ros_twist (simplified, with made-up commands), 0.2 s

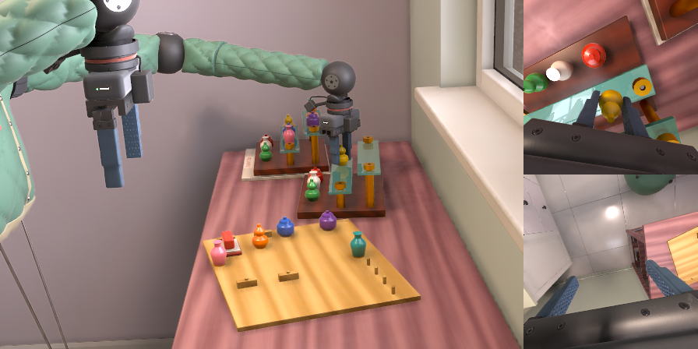R 524 -525 1180, 0 0 -100, 0 100 0, 110. L 842 495 851, 0 0 -100, 67 74 0, 36. Base. Camera 755 -1461 1463, -6 95 -31, 100 4 -7

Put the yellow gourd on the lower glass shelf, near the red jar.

right_twist: {linear: {x: -0.002, y: -0.001, z: 0.000}, angular: {x: 0.00, y: 0.00, z: 0.00}}
right_gripper: {position: 0.110}
left_twist: {linear: {x: -0.002, y: 0.000, z: -0.017}, angular: {x: 0.00, y: 0.00, z: 0.00}}
left_gripper: {position: 0.032}
cmd_vel: {linear: {x: 0.000, y: 0.000}, angular: {z: 0.00}}
